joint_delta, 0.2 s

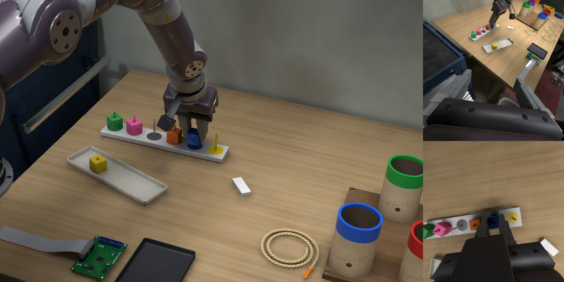R joints 21 70 -2 76 28 13 -41, 613 -378 52, 40 -4 -91, -11 -99 0, 24. L joints 5 6 58 109 104 52 9, 373 47 176, 32 -73 -60, -91 -42 2, 94. Torso joints 798. Camera -555 -598 782, 83 13 -54, 19 -98 6

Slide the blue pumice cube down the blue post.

R500509505491514494485495
